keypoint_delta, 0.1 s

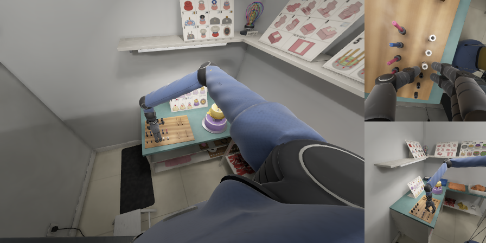R -206 852 607, 8 99 -7, 38 -10 -92, 24, tips 0 -23 177, 15 23 178, -15 23 178. Base. Camera 912, 0 73 68, 100 0 0

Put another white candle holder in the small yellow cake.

R499512500504500493497502508t500505500i500494500m500494500 B500500500
